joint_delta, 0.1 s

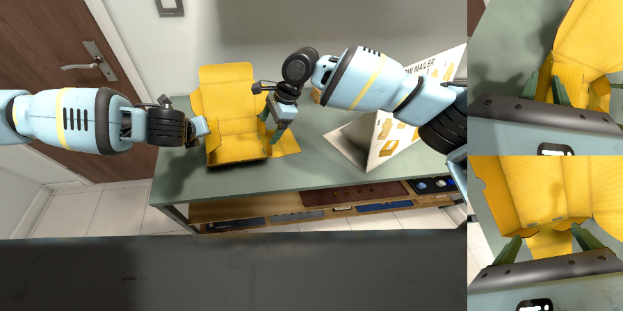R joints 112 32 -89 87 95 -81 -44, 556 -128 82, -2 19 -98, 99 14 1, 99. L joints 120 35 -106 120 44 -71 112, 537 106 88, 64 -10 -76, 16 -95 26, 28. Torso joints 414. Base. Head -1 55. Camera 179 -1 469, 57 -1 -82, -2 -100 0

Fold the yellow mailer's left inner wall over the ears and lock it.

R482498492502489516502468 L501499500497506502495499 T499 B500500500 E500499
